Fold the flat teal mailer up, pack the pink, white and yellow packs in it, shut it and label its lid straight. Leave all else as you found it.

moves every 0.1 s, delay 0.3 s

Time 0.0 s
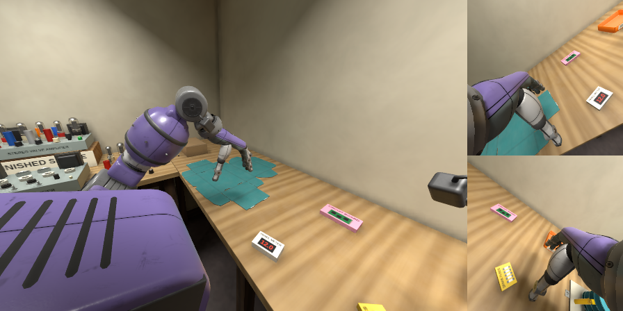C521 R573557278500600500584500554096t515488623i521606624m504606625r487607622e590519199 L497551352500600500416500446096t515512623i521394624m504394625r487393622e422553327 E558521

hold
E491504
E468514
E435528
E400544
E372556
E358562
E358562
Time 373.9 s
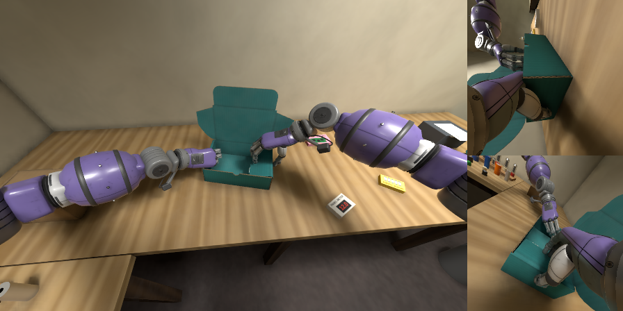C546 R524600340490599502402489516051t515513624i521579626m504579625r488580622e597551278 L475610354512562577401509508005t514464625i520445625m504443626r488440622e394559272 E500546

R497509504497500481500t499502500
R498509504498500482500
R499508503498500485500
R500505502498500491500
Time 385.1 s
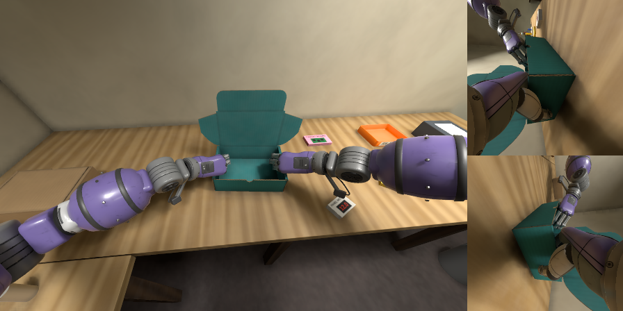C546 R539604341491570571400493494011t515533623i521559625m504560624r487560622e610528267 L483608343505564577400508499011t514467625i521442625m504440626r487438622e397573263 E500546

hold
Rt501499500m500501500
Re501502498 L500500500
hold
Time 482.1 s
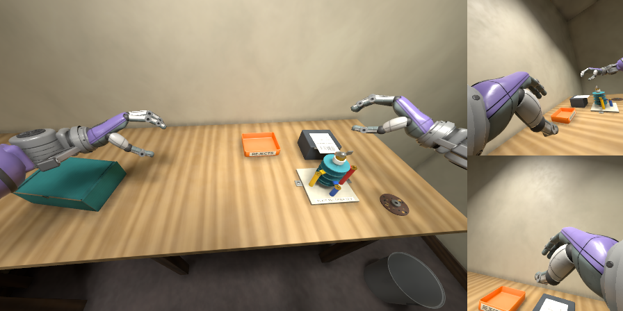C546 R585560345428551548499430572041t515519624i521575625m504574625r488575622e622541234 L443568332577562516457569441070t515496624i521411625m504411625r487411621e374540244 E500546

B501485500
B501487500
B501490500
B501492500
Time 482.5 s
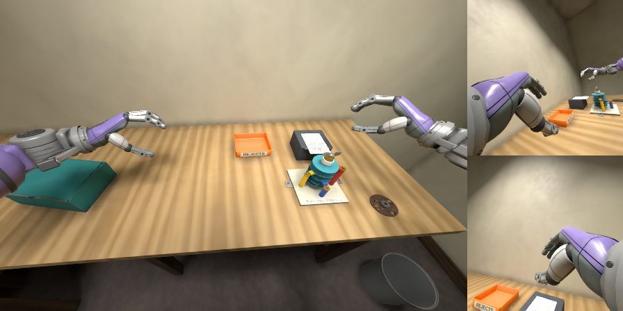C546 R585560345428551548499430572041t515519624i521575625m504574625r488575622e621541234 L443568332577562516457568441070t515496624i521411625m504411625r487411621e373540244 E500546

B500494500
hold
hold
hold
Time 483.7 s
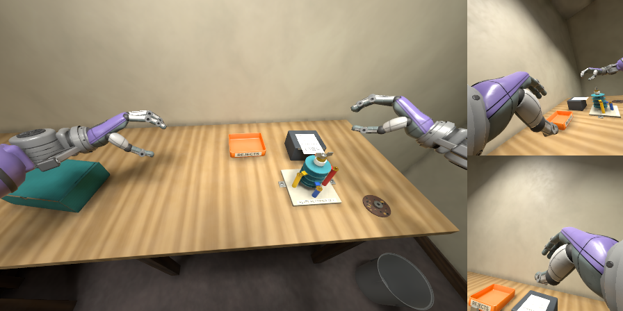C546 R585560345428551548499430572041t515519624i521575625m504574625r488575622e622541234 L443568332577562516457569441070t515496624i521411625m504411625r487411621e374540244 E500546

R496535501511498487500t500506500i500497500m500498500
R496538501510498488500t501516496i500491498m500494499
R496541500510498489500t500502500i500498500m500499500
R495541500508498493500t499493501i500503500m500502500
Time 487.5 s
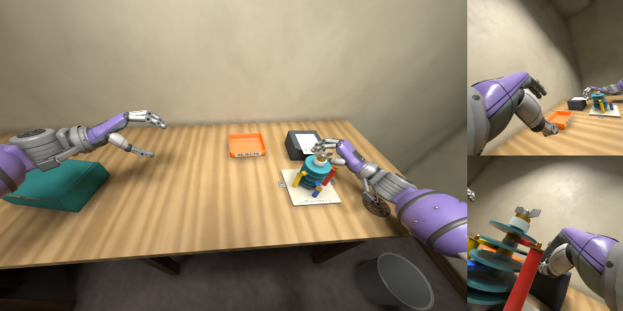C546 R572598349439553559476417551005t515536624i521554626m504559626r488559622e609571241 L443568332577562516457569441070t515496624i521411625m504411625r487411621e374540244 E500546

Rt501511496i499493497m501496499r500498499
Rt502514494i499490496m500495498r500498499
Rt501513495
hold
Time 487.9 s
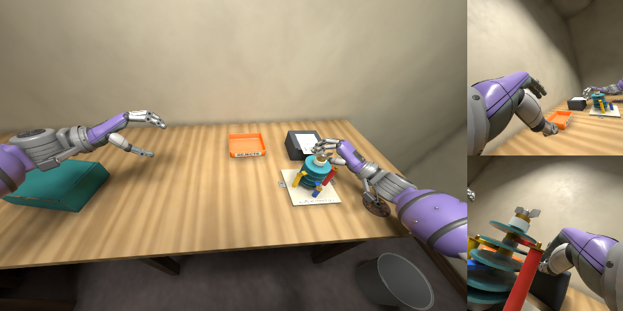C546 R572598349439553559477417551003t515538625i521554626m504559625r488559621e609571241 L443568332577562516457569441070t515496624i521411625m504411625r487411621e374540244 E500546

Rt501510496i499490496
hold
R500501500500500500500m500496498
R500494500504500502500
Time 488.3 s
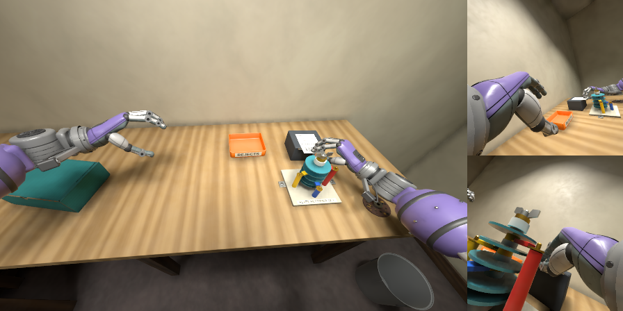C546 R572598349439553559477417550000t515541623i521553626m504558625r487557621e609571241 L443568332577562516457569441070t515496624i521411625m504411625r487411621e374540244 E500546

R501486499509500504500t501509497
R501479499512500506500t501506498i499492497m500499500
R500476499513500506500t501503499i500494498
R500474499511500505500
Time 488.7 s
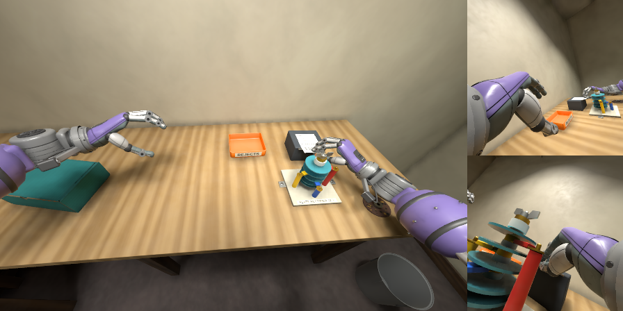C546 R572595349438548562479413545000t515542623i521551625m504555624r488557621e608573241 L443568332577562516457569441070t515496624i521411625m504411625r487411621e374540244 E500546

R500474499508500504500
R500474500507500503500i499495498
R500473500506500503500
R500473500
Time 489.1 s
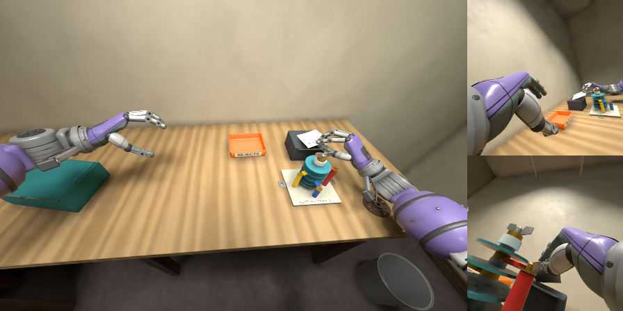C546 R572586349435535568485407533000t515541623i521551625m504556624r488557621e606575240 L443568332577562516457569441070t515496624i521411625m504411625r487411621e374540244 E500546

R500471500
R500470500
R500468500
R500471500m501498499
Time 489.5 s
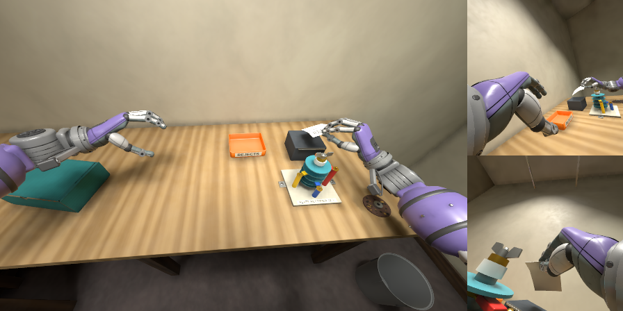C546 R572574349434528570488404527000t515541623i521551625m504556624r488557621e607574240 L443568332577562516457569441070t515496624i521411625m504411625r487411621e374540244 E500546

R500475500
R500485500
R500494500501500500500
hold
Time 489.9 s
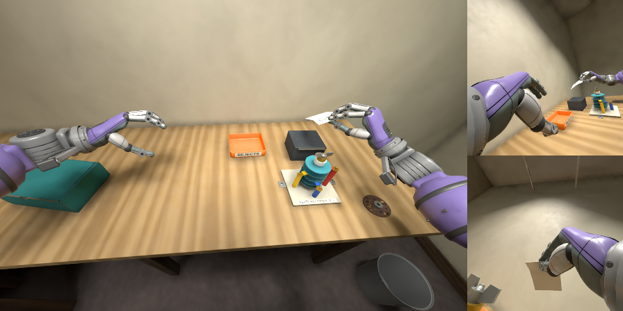C546 R572562349434528570488405527000t515541623i521551625m504555624r488557621e611568239 L443568332577562516457569441070t515496624i521411625m504411625r487411621e374540244 E500546

hold
hold
B500501500
B500503500
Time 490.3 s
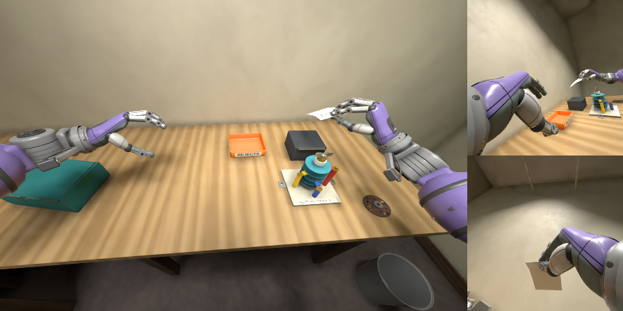C546 R572560349434528570488404526000t515541623i521551625m505555624r488557621e612567239 L443568332577562516457569441070t515496624i521411625m504411625r487411621e374540244 E500546

Rt501504499m500497498 B499506500
B499509500
B498511499
B498514499
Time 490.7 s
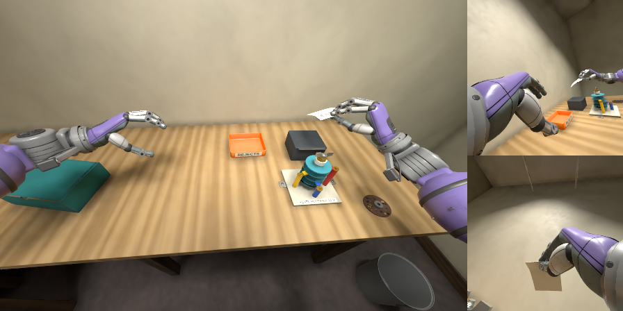C546 R571560349434528570488404526000t515541623i521551625m505555624r488557621e612567239 L443568332577562516457568441070t515496624i521411625m504411625r487411621e374540244 E500546

B498516499
B498518499
B497520499
B497522499
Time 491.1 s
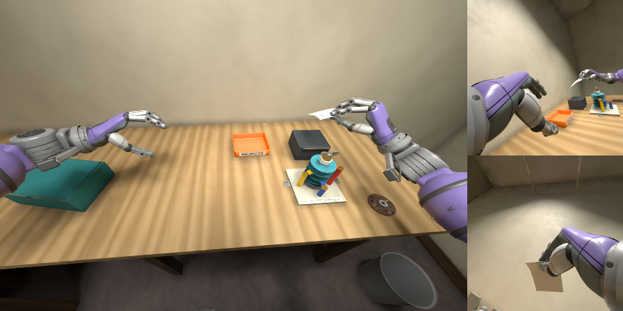C546 R571560349434528570488404526000t515541623i521551625m505555623r488557621e612567239 L443568332577562516457569441070t515496624i521411625m504411625r487411621e374540244 E500546

B496524499
B496527499
B496529499
B496530499
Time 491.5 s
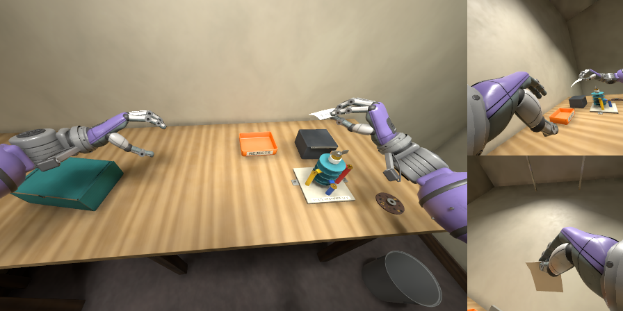C546 R571560349434528570488404526000t515541623i521551625m505555623r488557621e611567239 L443568332577562516457568441070t515496624i521411625m504411625r487411621e373540244 E500546

B496532498
B495534498
B495535498
B495537499
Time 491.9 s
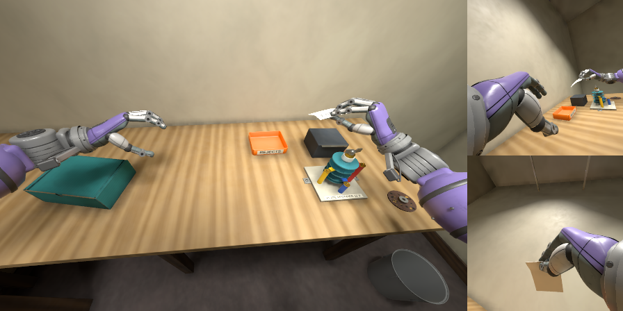C546 R572560349434528570488404526000t515541623i521551625m505555623r488557621e613567239 L443568332577562516457568441070t515496624i521411625m504411625r487411621e375540244 E500546

B495539499
B495539498
B494540498
B494540498
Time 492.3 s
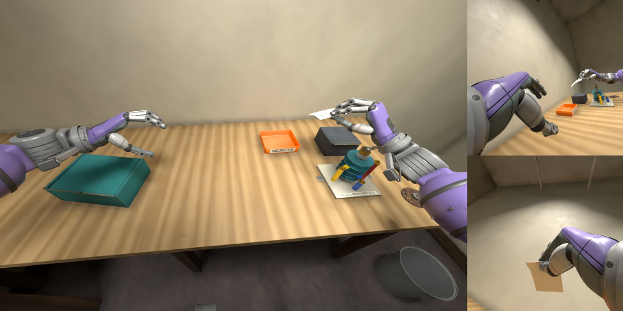C546 R571560349434528570488404526000t515541623i521551625m505555623r488557621e614567239 L443568332577562516457569441070t515496624i521411625m504411625r487411621e375540245 E500546

B494542498
B494543498
B494543498
B494543498
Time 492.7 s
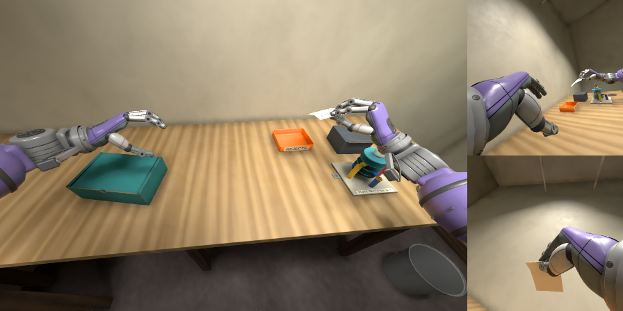C546 R571560349434528570488404526000t515541623i521551625m505555623r488557621e613567239 L443568332577562516457568441070t515496624i521411625m504411625r487411621e375540245 E500546

B494543498
B494542498
B495542498
B495542498
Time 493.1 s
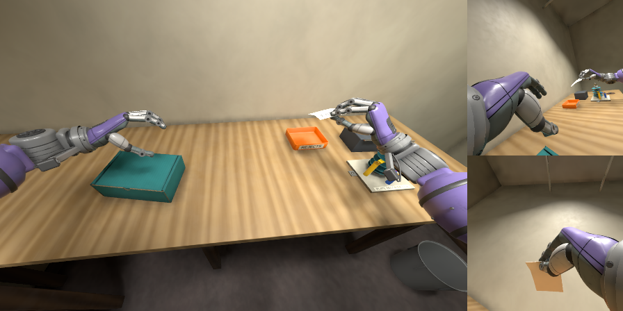C546 R572560349434528570488404526000t515541623i521551625m505555623r488557621e614567239 L443568332577562516457569441070t515496624i521411625m504411625r487411621e376540245 E500546

B494543498
B494542499
B494540499
B495539498
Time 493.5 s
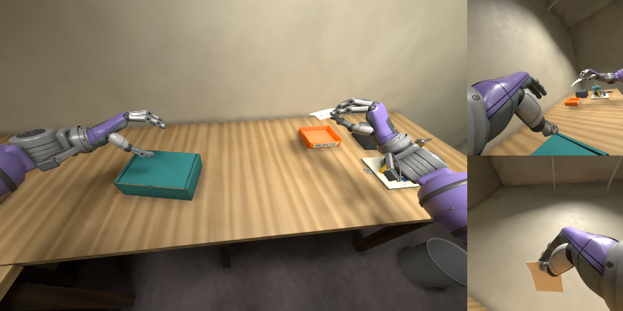C546 R571560349434528570488404526000t515541623i521551625m505555623r488557621e614567239 L443568332577562516457568441070t515496624i521411625m504411625r487411621e376540244 E500546

B495539498
B495537498
B495537498
B495535498
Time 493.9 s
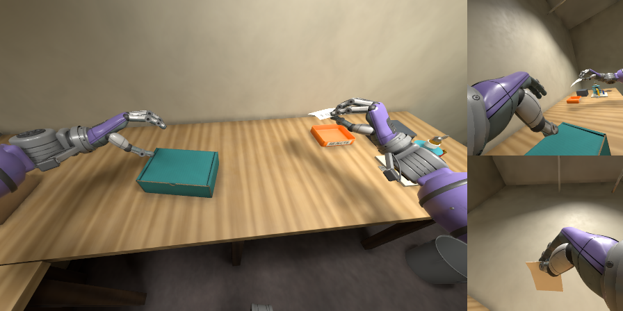C546 R571560349434528570488404526000t515541623i521551625m505555623r488557621e613567239 L443568332577562516457569441070t515496624i521411625m504411625r487411621e375540244 E500546

B495533499
B495531499
B496529499
B496527499
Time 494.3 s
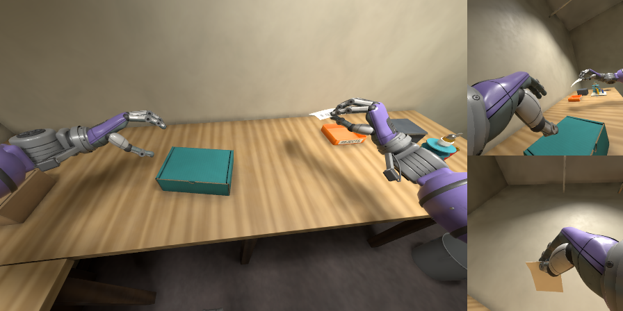C546 R572560349434528570488404526000t515541623i521551625m505555623r488557621e614567239 L443568332577562516457569441070t515496624i521411625m504411625r487411621e376540245 E500546

B497526499
B497524499
B497522499
B497519499
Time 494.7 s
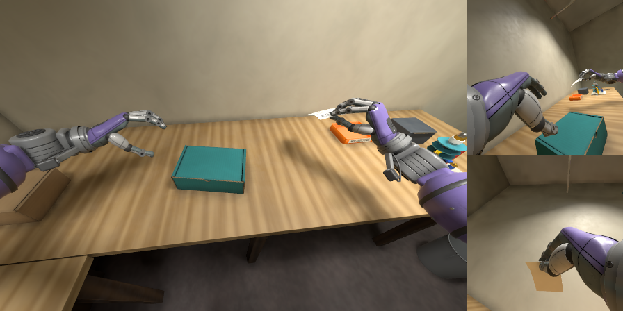C546 R572560349434528570488404526000t515541623i521551625m505555623r488557621e613567239 L443568332577562516457569441070t515496624i521411625m504411625r487411621e375540244 E500546

B498517499
B498515499
B498512499
B498510500
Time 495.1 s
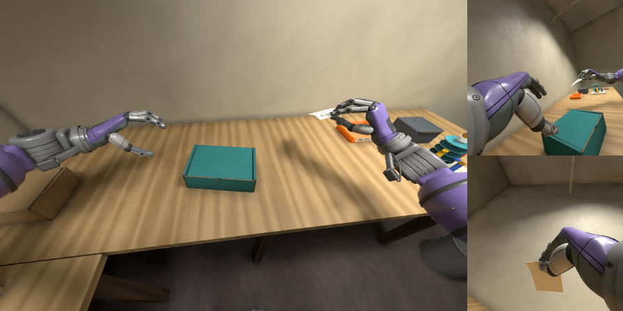C546 R572560349434528570488404526000t515541623i521551625m505555623r488557621e613567239 L443568332577562516457569441070t515496624i521411625m504411625r487411621e375540244 E500546

B499507500
B500505500
hold
hold
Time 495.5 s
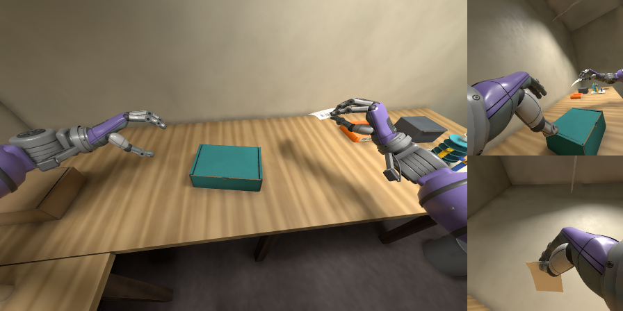C546 R572560349434528570488404526000t515541623i521551625m505555623r488557621e612567239 L443568332577562516457569441070t515496624i521411625m504411625r487411621e374540245 E500546

hold
hold
hold
R485503496499501502500 L502502503500503504500
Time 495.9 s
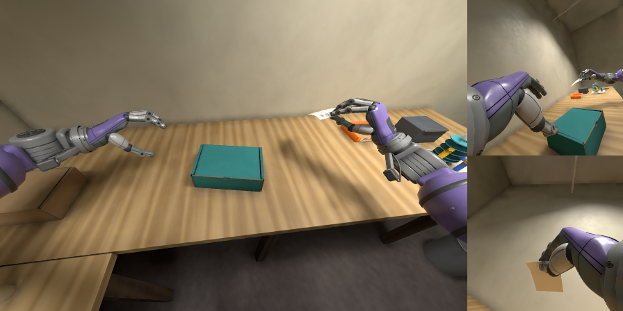C546 R572560349434528570488404526000t515541623i521551625m505555623r488557621e612567239 L443568332577562516457569441070t515496624i521411625m504411625r487411621e374540244 E500546

R470507492499502503500 L505504505501506508500
R459511489499503504500 L508505508502509512500
R456511488499504505500 L508506509502511514500
R454511487498503505500 L509506510502511516500
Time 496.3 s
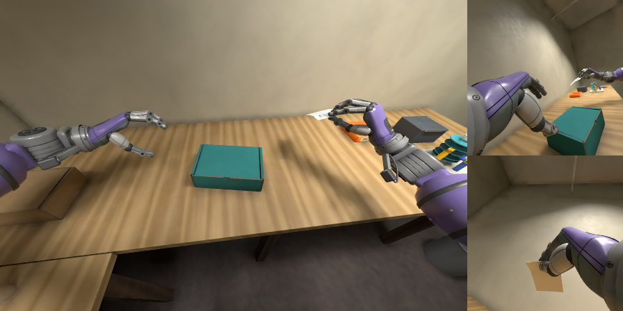C546 R568561348434527570489404527000t515541623i521551625m505555623r488557621e611568238 L443569333575565514453567443070t515496624i521411625m504411625r487411621e374540245 E500546

R455510488498503505500 L509507509502511516500
R454511487498503505500 L510507509503511516500
R454511487498503505500 L510507510502511515500
R453511487498503505500 L510507510502511516500
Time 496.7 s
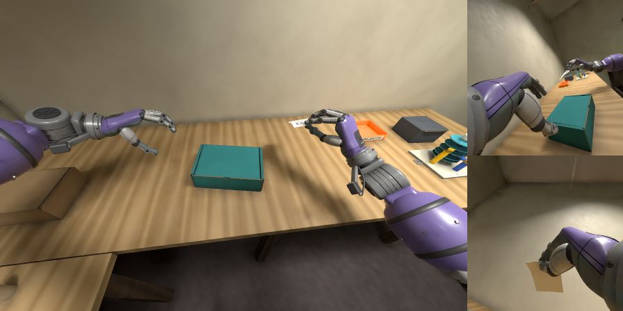C546 R550565344436525573497405530000t515541623i521551625m505555623r488557621e604579233 L446572336562578506433557453070t515496624i521411625m504411625r487411621e377541254 E500546

R453511488499503505500m499499500 L510507510502512516500
R455511488499503505500 L510507509502512516500
R454511488498503505500 L510507509502511515500
R453511490498503504500 L510507509503511516500
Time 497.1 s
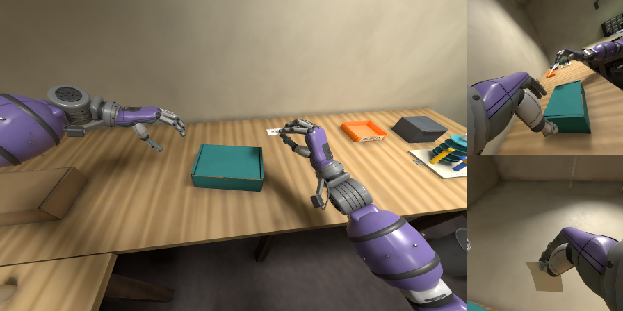C546 R531569339438522575505405532000t515541623i521551625m505555623r488557621e590592229 L450575340544590500415542467070t515496624i521411625m504411625r487411621e382540264 E500546

R452511493498502503500 L510508509503511516500
R454511497 L510507509502511515500
R456512500499500501500 L511508508502511515500
R465514501498500500500 L510507508502511515500
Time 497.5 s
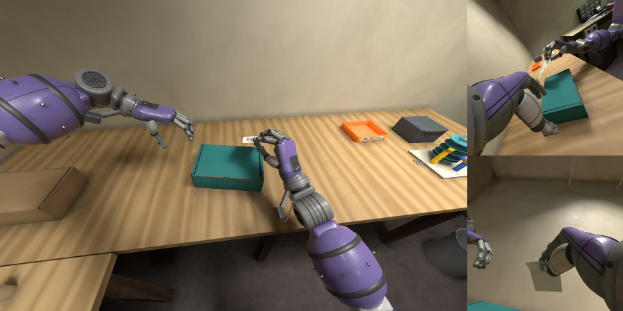C546 R512573335440520578513407534000t515541623i521551625m504555624r488557621e570603225 L453579343523597497404522483070t515496624i521411625m504411625r487411621e389537275 E500546

R474516500497500500500 L510507508503511515500
R488511500t502506499i500494498m501498499 L508506507502509513500
L507505505502507510500
L504503503501504506500
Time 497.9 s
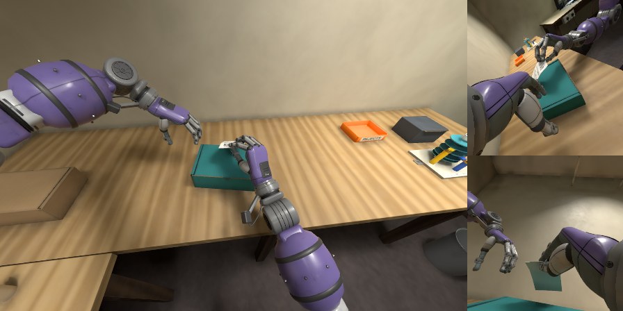C546 R496579334441521578514408536000t515541623i521551625m504555624r488557621e553607224 L456582347502600498400502499070t515496624i521411625m504411625r487411621e398534284 E500546

R500500500t501505498i499493497m500497498
hold
hold
hold
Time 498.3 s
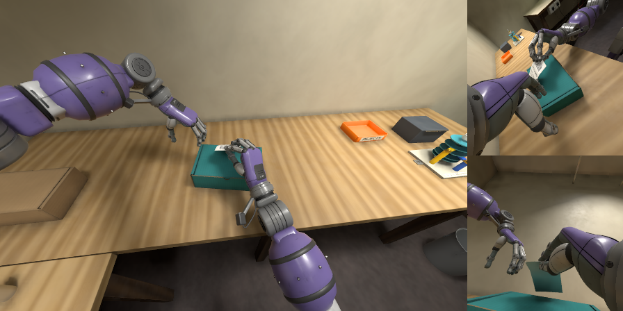C546 R494581334440522577514408537000t515541624i521552626m504555624r488557621e550607223 L458583349489599501401489507070t515496624i521411625m504411625r487411621e405532289 E500546

hold
hold
L500501499
hold
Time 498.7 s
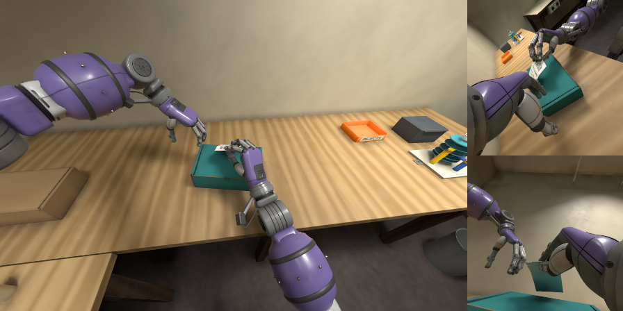C546 R494581334440522577514408537000t515541624i521551625m504554623r488557621e550607223 L458583349490599501401490507070t515496624i521411625m504411625r487410621e405532289 E500546

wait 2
R501504500499498502500
R501508499498496504500
R501512498496496503500
R501512496495498502500
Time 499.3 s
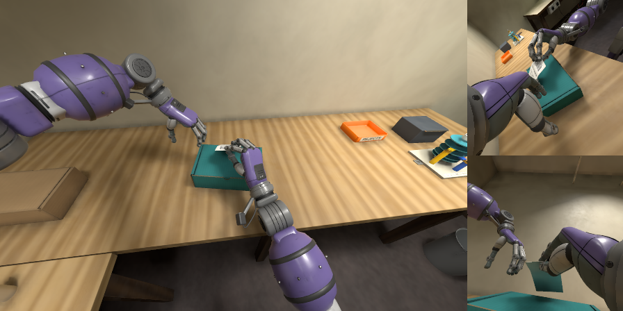C546 R494581334440522577514408537000t515541624i521551625m504554623r488557621e551607223 L458584348490599501401490507070t515496624i521411625m504411625r487410621e405532289 E500546

R500513494494500501500
R499511493494500500500
R499512493494500500500
R500512493494500500500
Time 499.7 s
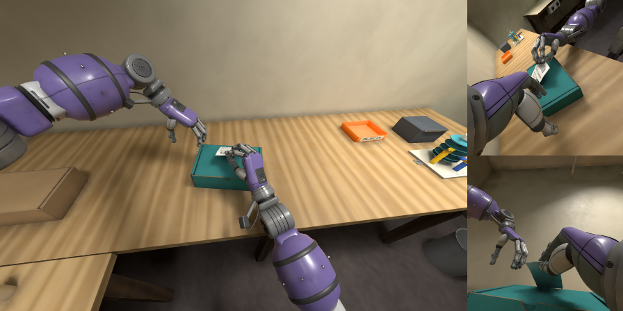C546 R494586333436524573516411543000t515541623i521551625m504554623r488557621e553607223 L458584348490599501401490507070t515496624i521411625m504411625r487411621e404532289 E500546

R500512493494501501500
R500511494494501501500
R500507497496500500500
hold
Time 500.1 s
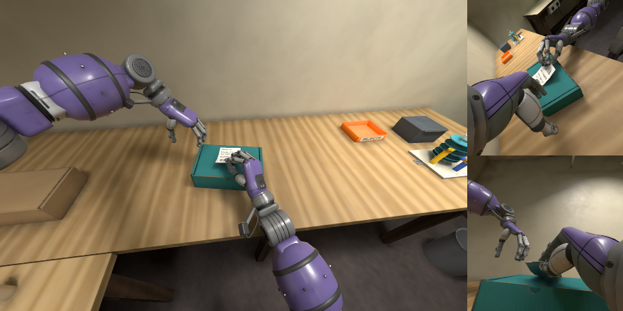C546 R494591330436530571516415550000t515541624i521551625m504554623r488557621e553606219 L458584348490599501401490507070t515496624i521411625m504411625r487411621e405532289 E500546

hold
R499500500500501500500 L511502500
L522504501500501500500
R499500500500501500500 L529506501
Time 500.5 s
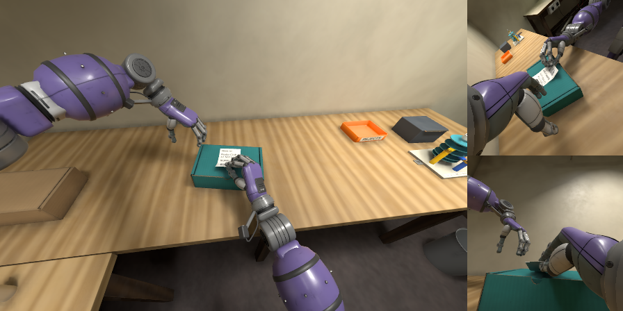C546 R494593329436533570517418554000t515541624i521551625m504554623r488557621e553606217 L458584348490599501401490507070t515496624i521411625m504411625r487410621e405532289 E500546

R499500500500501500500 L530506501
R499500500 L530506500
L529506501
L527511501
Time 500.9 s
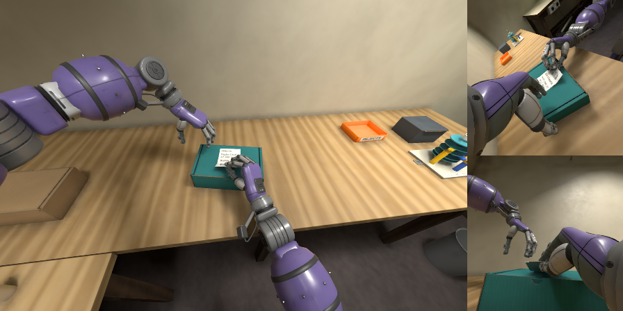C546 R493593329438533571518418554000t515541623i521551625m504554623r488557621e551606216 L468586349490599501401490508070t515496624i521411625m504411625r487410621e410533292 E500546

L524515500
L519517499
L514516499
L506513499
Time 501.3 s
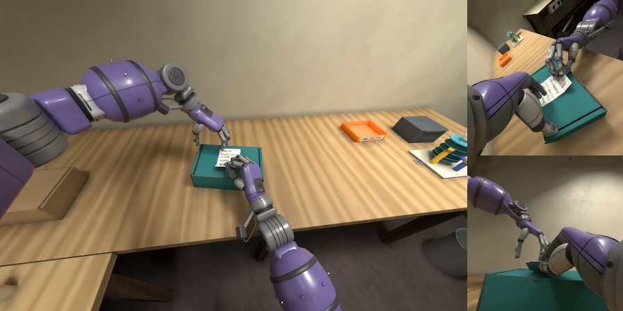C546 R493593329438533571518418554000t515541623i521551625m504554623r488557621e550606216 L478589349489599501401489508070t515496624i521411625m504411625r487410621e415534295 E500546

L500510500
L498509500
L497509500
L496509500i500499500m500499501
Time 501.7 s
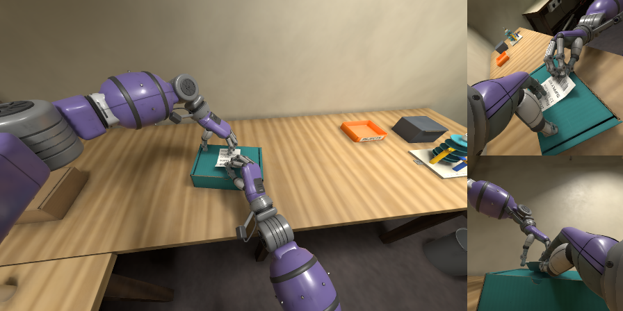C546 R493593329438533571518418554000t515541623i521551625m504554623r488557621e550606216 L483595349490599501401490508070t515496624i521411625m504411625r487410621e419537296 E500546

hold
L497509500m500499501
Lm500499502
hold
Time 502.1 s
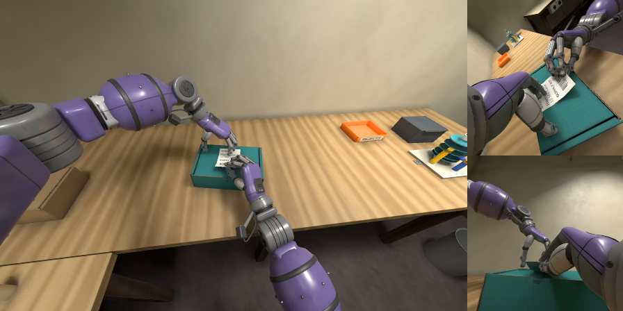C546 R493593329438533571518418554000t515540624i521551625m504554623r488557621e550606216 L483595349492600501401492508070t515496624i521411625m504411624r487411621e418538296 E500546

Lm500498502
Rt501505499i500495499m500498500
R500499502t500502500i500498500m500499500 Li500499500
R500497502t500499500i500501500m500501500r500501500
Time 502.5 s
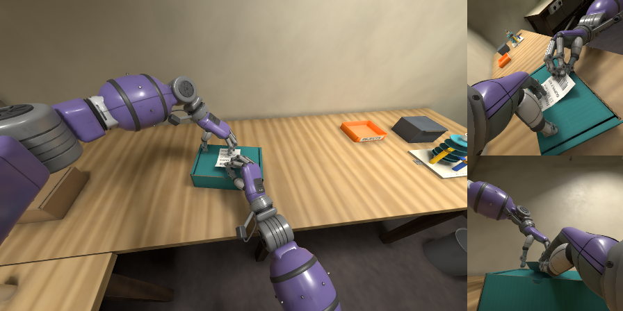C546 R493593329438533571518418554000t515540624i521551625m504554623r488557621e550606216 L483595349492600502401492508070t515496624i521411625m504411625r487410621e418538296 E500546

R500497503i500502499r500502500 Li500498500
R500497503t500498500i500502500m500503500r500503500 Lm499497502
R501498503t500497500i500503500m500503500r500503500
R501498501t500493500i500507500m500506500r500505500
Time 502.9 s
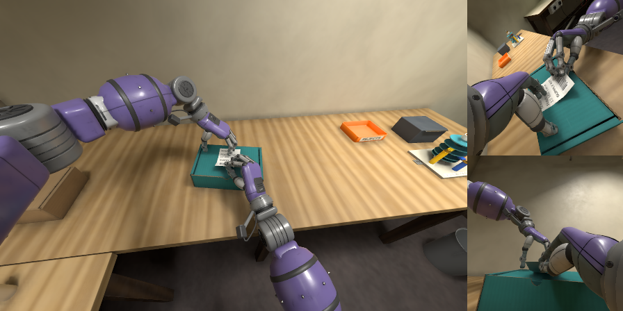C546 R493592329438533571518418554000t515540624i521552626m504555624r488558621e551606216 L483595349492600502401492508070t515496624i521411625m504411625r487410621e418538296 E500546

R503498489t501492500i500508500m500505501
R506497477t500495500i500505500m500501501r500500501 Lm499497503
R512494474t503492500i500507500m500505501r500504501
R517490477t505495500i500504500m500503501r500502500 L497509500499500504500m499496503
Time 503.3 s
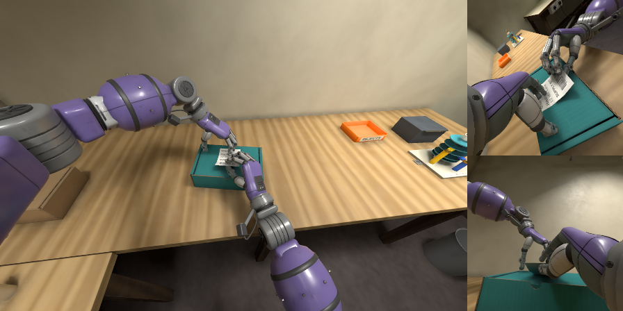C546 R494592328438533571518418554013t513532624i521559625m504561624r488563621e551606216 L483595349493600501401492508070t515496624i521410625m505411625r487410621e418538296 E500546

R528487482498500501500t506490500i500508500m500508501r500507500 Li500501500
R538487487494500501500t503485499i500511500m500512500r500511500 Li500501500
R546486490492500501500t501482499i500514500m500514500r500513500 Li500501500
R550486492492500501500t500485499r500509500 Li500501500
